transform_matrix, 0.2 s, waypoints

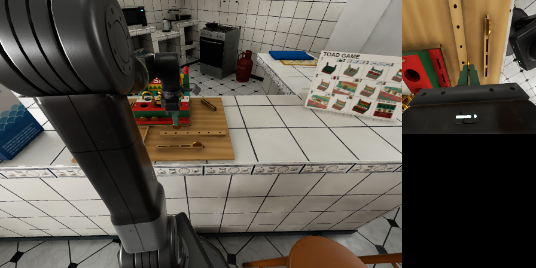R 394 -232 103, 0 0 -100, -86 51 0, 4. Base. Head -32 42. Camera -99 -45 505, 63 -39 -67, -53 -85 0
matrix: -0.512 -0.859 -0.002 0.394 -0.859 0.512 -0.002 -0.232 0.003 0.001 -1.000 0.103; gripper: 0.004
base: 0.000 0.000 0.000
head: -0.555 0.734

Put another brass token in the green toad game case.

matrix: -0.512 -0.859 0.002 0.452 -0.859 0.512 0.000 -0.230 -0.001 -0.002 -1.000 0.110; gripper: 0.000
